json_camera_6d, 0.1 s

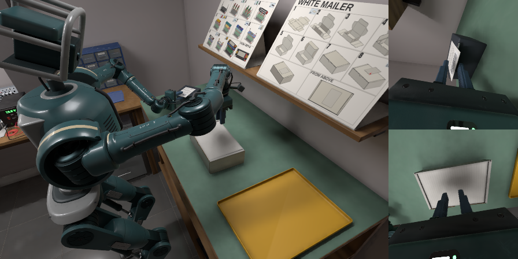R 111 -45 917, 7 78 62, 42 54 -73, 25. L -83 -209 1311, 54 -41 73, -1 87 49, 24. Base. Camera 703, -8 -79 -61
{"right": {"position": [0.111, -0.045, 0.917], "rotation": [0.906, -0.311, 0.287, 0.416, 0.537, -0.734], "gripper": 0.025}, "left": {"position": [-0.083, -0.209, 1.311], "rotation": [0.839, 0.278, -0.469, -0.013, 0.870, 0.493], "gripper": 0.024}, "base": [0.000, 0.000, 0.000]}

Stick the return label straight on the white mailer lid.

{"right": {"position": [0.111, -0.045, 0.917], "rotation": [0.906, -0.310, 0.287, 0.416, 0.537, -0.734], "gripper": 0.025}, "left": {"position": [-0.083, -0.209, 1.311], "rotation": [0.839, 0.280, -0.467, -0.017, 0.870, 0.492], "gripper": 0.000}, "base": [0.000, 0.000, 0.000]}
